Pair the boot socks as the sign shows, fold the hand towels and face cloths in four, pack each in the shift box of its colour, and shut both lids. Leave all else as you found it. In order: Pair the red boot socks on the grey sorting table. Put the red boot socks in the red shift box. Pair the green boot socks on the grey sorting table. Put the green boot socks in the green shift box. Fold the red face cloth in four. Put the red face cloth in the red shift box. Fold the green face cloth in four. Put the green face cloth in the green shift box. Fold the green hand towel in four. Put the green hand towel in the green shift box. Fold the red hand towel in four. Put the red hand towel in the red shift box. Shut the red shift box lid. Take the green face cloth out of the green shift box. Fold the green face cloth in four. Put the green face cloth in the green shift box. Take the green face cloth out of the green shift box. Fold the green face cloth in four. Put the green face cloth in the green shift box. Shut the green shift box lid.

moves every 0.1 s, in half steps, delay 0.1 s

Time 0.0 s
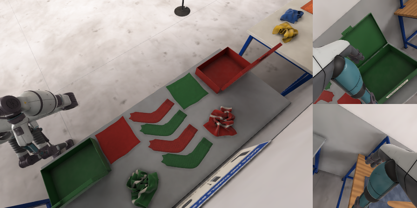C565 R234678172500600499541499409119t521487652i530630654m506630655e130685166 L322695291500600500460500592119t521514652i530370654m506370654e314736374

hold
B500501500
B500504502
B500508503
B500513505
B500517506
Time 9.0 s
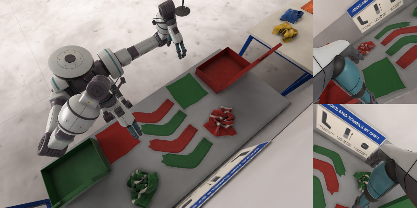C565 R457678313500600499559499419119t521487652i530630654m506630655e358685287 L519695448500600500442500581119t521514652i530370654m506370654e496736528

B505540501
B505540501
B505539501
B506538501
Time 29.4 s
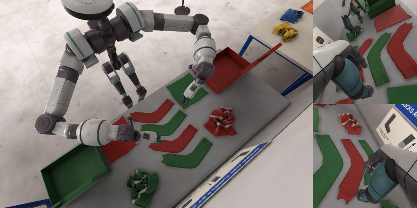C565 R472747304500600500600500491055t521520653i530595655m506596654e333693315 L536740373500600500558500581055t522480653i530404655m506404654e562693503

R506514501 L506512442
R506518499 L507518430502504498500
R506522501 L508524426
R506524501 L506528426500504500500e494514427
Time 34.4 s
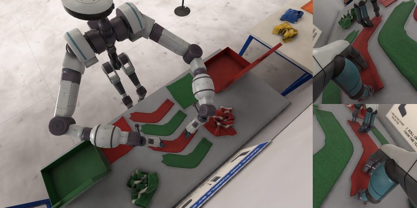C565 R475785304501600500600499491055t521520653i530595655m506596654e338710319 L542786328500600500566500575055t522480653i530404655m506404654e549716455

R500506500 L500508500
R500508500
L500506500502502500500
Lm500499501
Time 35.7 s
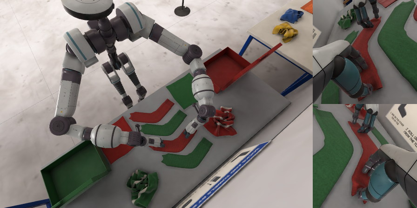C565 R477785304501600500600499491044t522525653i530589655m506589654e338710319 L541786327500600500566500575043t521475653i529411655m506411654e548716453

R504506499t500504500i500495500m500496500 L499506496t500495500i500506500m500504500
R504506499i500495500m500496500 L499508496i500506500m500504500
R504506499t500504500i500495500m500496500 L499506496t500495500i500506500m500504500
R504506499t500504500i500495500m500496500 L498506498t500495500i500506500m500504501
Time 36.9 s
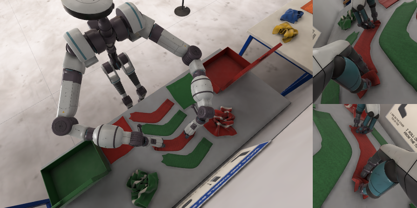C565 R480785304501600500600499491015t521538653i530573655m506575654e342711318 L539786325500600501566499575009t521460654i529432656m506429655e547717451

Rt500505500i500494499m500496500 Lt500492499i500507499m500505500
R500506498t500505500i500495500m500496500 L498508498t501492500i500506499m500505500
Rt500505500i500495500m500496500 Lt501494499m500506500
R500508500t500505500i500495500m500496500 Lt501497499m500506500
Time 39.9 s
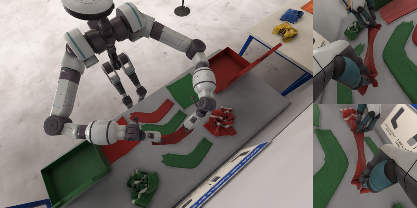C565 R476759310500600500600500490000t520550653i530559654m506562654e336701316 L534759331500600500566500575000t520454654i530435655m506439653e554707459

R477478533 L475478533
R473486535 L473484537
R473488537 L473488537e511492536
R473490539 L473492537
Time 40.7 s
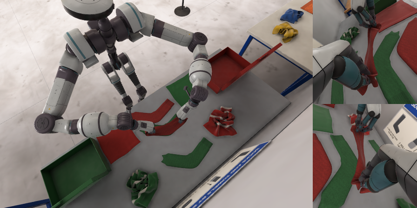C565 R465755325500600500600500490000t520550653i530559654m506562654e324698318 L523755346500600500566500575000t520454654i530435655m506439653e558705473

R473498539 L473498537
R475498533 L475498533
R480500528 L478500527
R485500518 L485500520
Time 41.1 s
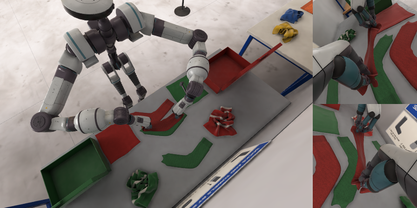C565 R459754332500600500600500490000t520550653i530559654m506562654e319697320 L517754353500600500566500575000t520454654i530435655m506439653e559705480

R490502513 L490502513
hold
R500500502
hold
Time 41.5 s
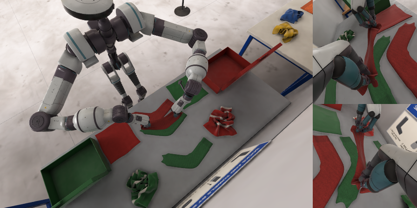C565 R458754334500600500600500490000t520550653i530559654m506562654e318697320 L516754354500600500567500575000t520454654i530435655m506439653e559705481

hold
hold
R495504507 L495502509
R490508517 L488506517e502494514
R484512526 L479512523
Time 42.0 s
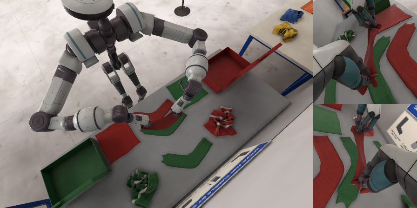C565 R458755335500600500600500490000t520550653i530559654m506562654e317697321 L515755356500600500567500575000t520454654i530435655m506439653e559705482

R482514532 L476514527
R479520536 L474520531
R480520532 L476520529
R480522532 L476522529
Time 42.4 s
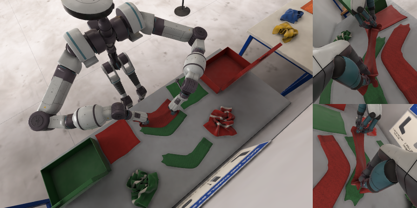C565 R453758343500600500600500490000t520550653i530559654m506562654e314699323 L510759362500600500567500575000t520454654i530435655m506439653e559706487

R480524532 L476522529
R480524530 L478524529500498500500
R480526528502502500500 L478526529
R480528528e487504506 L480528526
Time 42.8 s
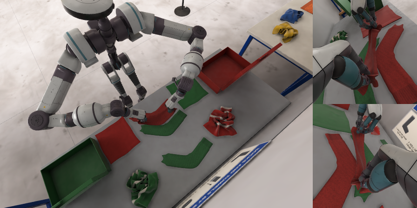C565 R449763348500600500600500490000t520550653i530559654m506562654e311701325 L505763368500600500566500575000t520454654i530435655m506439653e559707493

R482530526 L481530524e500504518
R483532524 L483534524
R483532522 L485530522
R483536522 L483536524
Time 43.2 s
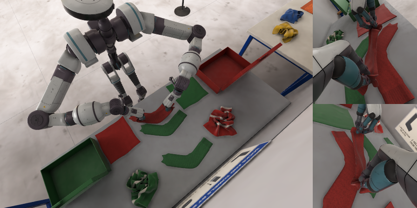C565 R445769354500600501599500490000t520550653i530559654m506562654e308703327 L501769373500600500566500575000t520454654i530435655m506439653e558709497

R485534522 L483536522
R485534520 L485536520
R485534518 L487536519
R488532517 L488532515
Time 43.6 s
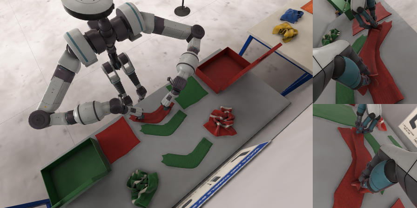C565 R442777358500600501599500490000t520550653i530559654m506562654e306706329 L498777378500600500566500575000t520454654i530435655m506439653e557712500

R490528515 L490530513
R492522511 L492524511
R495514507 L495516507
R497508504
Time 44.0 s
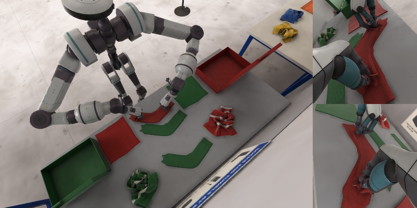C565 R440782361500600501599500490000t520550653i530559654m506562654e305708330 L496783380500600500566500575000t520454654i530435655m506439653e556713501

hold
hold
hold
R498502502 L498504502
R498504502498498502500 L497504504
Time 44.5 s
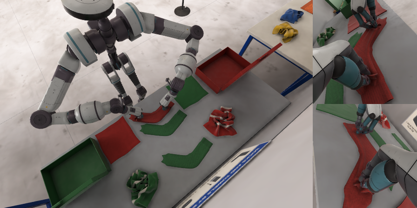C565 R440783361500600501599500490000t520550653i530559654m506562654e305708330 L496783380500600500566500575000t520454654i530435655m506439653e556714502

R497504504 L497504506500502500500
R497504504 L497504504
R497506504 L496506503
R497504504 L496504503
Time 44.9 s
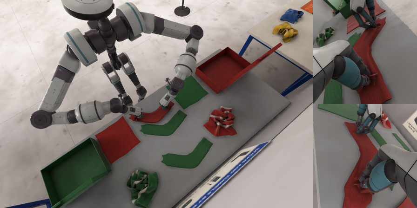C565 R439784362499600500600501490000t520550653i530559654m506562654e305709331 L495784381500600500567500575000t520454654i530435655m506439653e556714502

L497502504i499525489
hold
R500502500
Lt505464485
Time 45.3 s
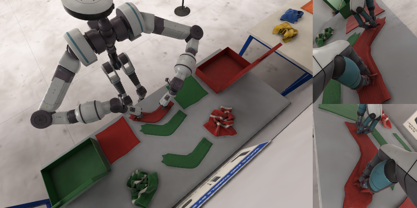C565 R439784362499600500600501490000t520550653i530559654m506562654e304709331 L495785382500600500566500575000t520454654i529435655m506439653e556714502

Rt505531486i498481491 Lt505465485i499524489
R496500501t504517493i499494497m500501498 L502502502t503478491i500512495m500497499
R494500501t502491499i501517502m500513500 L503502504t501505498i500486501m500482501
R494500501t502477501i500533501m500527501 L505500505t500525500i500471500m500468502
R494502501t502468501i501532501m500524501 L505500505t501530500i499471498m500473501
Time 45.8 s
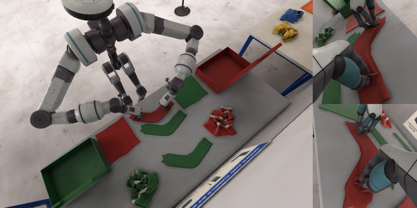C565 R438784362499600500600501490000t520549652i530566655m506570653e304709331 L495785382500600500567500575003t521453652i530430656m506429653e556714503

R494502499t500475501i498524498m500517500 L503500504i500475497m500483500
R494500499t500488500i498519497m500511500 L503502504t500509500i499483497m500492500
R496500501i498515497 L504500503t500501500i500490498
R496500501i500506500 L504500503i500500501
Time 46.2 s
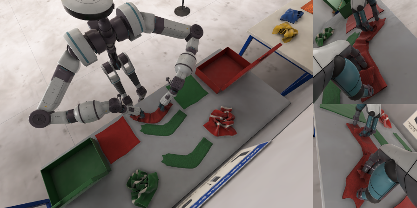C565 R437784362499600500600501490055t521520653i529599653m506593654e302708332 L496785383500600500566500575059t521481653i529399653m506405654e556713504

R494500501i501496502 L503500504i500506502
R494500499i501492502 L503500504
R494502499 L505502505i500504501
R494502501 L505502505
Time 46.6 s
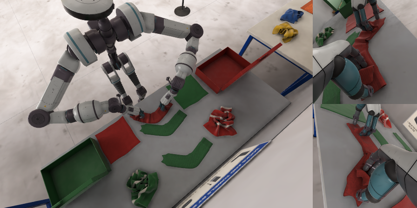C565 R436784363499600500600501490057t522520654i530598654m506596655e301707332 L497785384500600500566500575057t521480653i529403655m506404654e556713505

R494502501 L503502504
R494502501i500499500 L503502504
R494502501 L505502505m500501500
R494500501 L505500505i501501500
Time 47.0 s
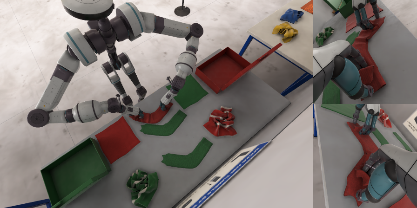C565 R434784363499600500600501490056t522520654i530596654m506596655e300707333 L498785385500600500567500575056t521480653i529404655m506404654e556712507

R494500499 L503502504
R494502499 L503502504
R494502501 L503502504m501500500
R494502501 L503500504i500501499
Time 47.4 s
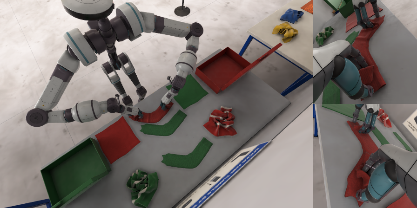C565 R433784363499600500600501490056t522520654i530596654m506596655e299706333 L499785386500600500566500575056t521480653i530404655m506404654e556712508

Rm500499500
R498500500 L502502502
hold
hold
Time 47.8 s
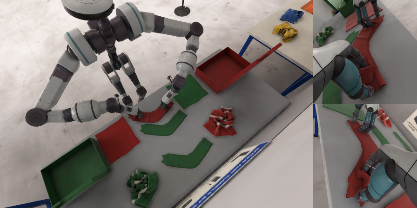C565 R432784363499600500600501490056t522520654i530596655m506596655e298706333 L499785387500600500566500575056t521480653i530404654m506404654e556711508

Ri500499501m499499500 Lm499501500
Li499501501
R500498500 L500498500
R498484498 L502484500
R496466497 L504464501
R496446497m501500500 L506442503i500499500
R497434496500500498500i500500499 L506430503
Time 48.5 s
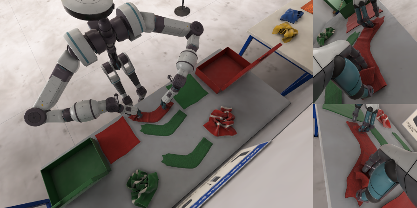C565 R432778362499600500600501490055t522520654i530595655m505595654e297703333 L500778387500600500567500575055t521480653i529405655m506405654e557709509

R503428490m501501500 L510426497500500500500m500499500
R513432481 L516430486
R524436469 L524436471
R532446458 L534444458e510480467
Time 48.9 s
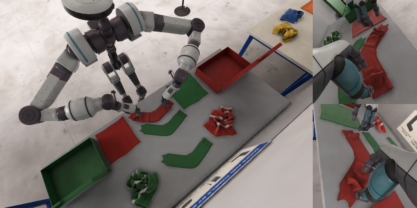C565 R433764360500600500600500490055t522520654i530595654m506596655e297697331 L502764385500600500567500575056t521480653i529404655m506404654e559704508

R537454450e529482478 L539454453
R539460447 L541460449
R540464445 L542466445
R540470445 L542472445
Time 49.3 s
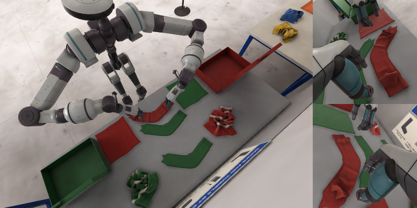C565 R441755349500600500600500491055t522520654i530595654m506596655e303694327 L510754375500600500567500575056t521480653i529404655m506404654e560702499

R537478446 L537478448
R535484452 L534484454
R527488463 L525488463
R519492476 L517494476
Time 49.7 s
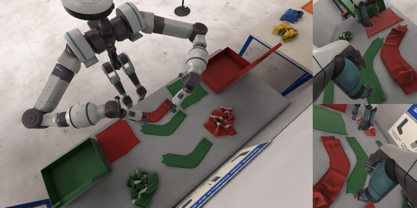C565 R449750338500600500600500491055t522520654i530595654m506596655e310695323 L518750364500600500567500575056t521480653i529404655m506404654e561702490

R508496489 L508496489
hold
L500498500
R500500500
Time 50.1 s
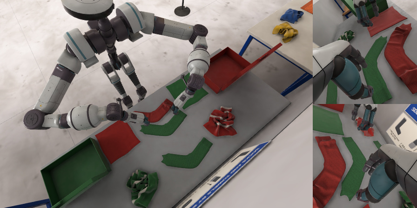C565 R451750336500600500600500491055t522520654i530595654m506596655e311695323 L520749362500600500567500575056t521480653i529404655m506404654e561702489

R500502502t500502500i500499500m500498500 L500502500t500498500i500502500m500502500
R497504510t500506500i500495500m500495500 L491506507t500495500i500506500m500505500
R493510521i500492500m500491500 L480510515t500491500m500508500
R487514535500502498500t500505500i500495500m500495500e489500505 L469514524498500500500t500495500i500506500m500505500e501500520
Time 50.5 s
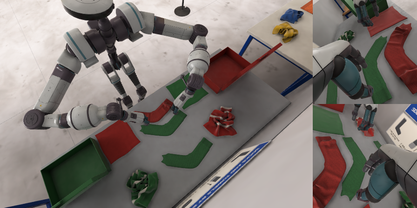C565 R450750337500600500600500490049t522523654i530593654m506593655e310695323 L519750363500600500567500575050t521478653i529408655m506407654e560703490

R484520544t500505500i500496500m500495500 L460520529t500496500i500505500m500505500e501502524
R482524544498502498500t500505500i500497500m500497500 L458526529t500497500m500504500e499506524
R482528544t500503499i500498500m500498500 L460528527500500502500t500501500m501500500
R484532542500502498500t500511498i500492499m500495499 L464532528t500493499i500506499m500502500
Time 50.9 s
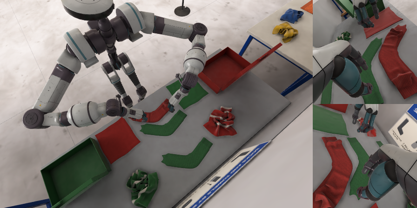C565 R447755346501600499599498489037t522529654i530587654m506587655e307697325 L510755369500600499566501575038t522472653i529413655m506413654e560703495

R485536538t500502499i501500500m500499500 L464536528498500502500t500499500i500501500m500501500
R485538536500502498500t500507499i500496499m500498499 L466540526498500502500t500497500i500502500m500501500
R483542534t499496501i500503501m500502501 L471540524t500501500i500498500
R484544532500502498500 L475544525500500502500
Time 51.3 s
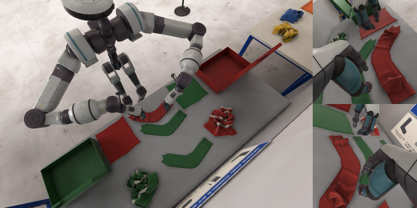C565 R444762355503600499599497488028t522535652i530583654m506584654e304701328 L503763374499600498566502575034t521470653i529416655m506414654e559707499

R484546526 L479546523498500502500
R485550522i500501500 L483550520
R487550519t500499500 L485552518
R490548513 L490548513e495512509
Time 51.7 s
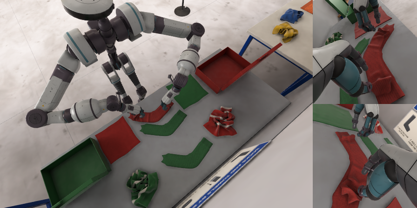C565 R440773360504600500599496487034t521531653i530586655m506586655e302706331 L499773379499600497566503575035t521470653i529415654m506414654e557711504

R493542509 L493542509e497508506
R495532505 L495532505
R496522503 L497524506
R498510502 L500510502
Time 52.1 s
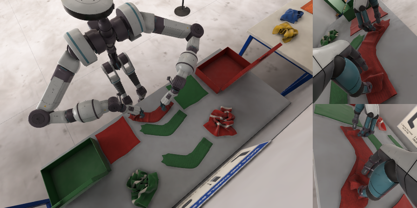C565 R439781362504600500599496487035t521531653i530586655m506586655e301709332 L497781381498600497566503575035t521470653i529415654m506414654e556713504

hold
hold
hold
R502504500 L500504500
R502506500 L500508500
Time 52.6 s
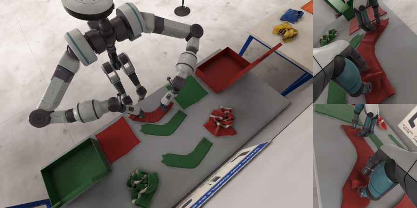C565 R439781362504600500599496487035t521531653i530586655m506586655e301709332 L497782381498600497566503575035t521470653i529415654m506414654e556713505

R500508498 L500510500500500502500
R500508498 L500508498
R500510498e504498499 L500508500
R502508498 L500508500
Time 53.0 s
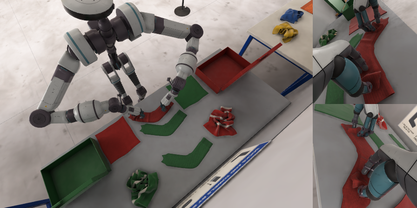C565 R439783362504600500599496487035t521531653i530586655m506586655e302709332 L497784381497600497566504575035t521470653i529415654m506414654e556714505

hold
R500502500 L500504500502500500500
hold
hold
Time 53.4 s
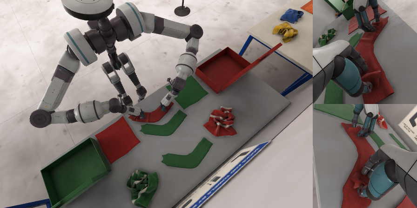C565 R439784362504600500599496487035t521530653i530586655m506586655e302709332 L497785381497600498566504575035t521470653i529415654m506414654e556714504

hold
R500502500
L500502500
R500504500 L500504500
L500504500
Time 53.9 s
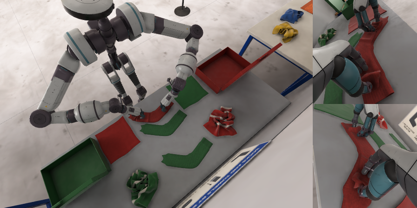C565 R439784362504600500599496487035t521531653i530586655m506586655e302710332 L497785381497600498566503575035t521470653i529415654m506414654e556714504

R500504500 L500504500
Rm499500499 Li501499500
R500502500 Lm500501500
Lt500500501
Rt501499500
hold
Lm499500500
hold
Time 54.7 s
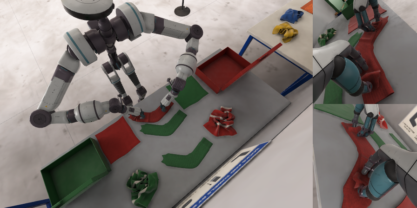C565 R439785362504600500599496487035t521530653i530586655m505586654e302710332 L497785381498600498566503575035t521469654i530414654m505415654e556714504

Rt501497500i500502500m501502500 Lt500502500i500499500m499498500
R498502502t501493500i500506500m501507501 L502504502t500506500i500495500m500494500
R494502501t501488500i500511500m500509501 L503504504t500511500i499491500m500490500
R492504501t501483500i500515499m500512500 L505504505t500516499i500489500m501486500
R492504501t500481500i500518499m500514500 L505502505t500520499i500489500m501483500
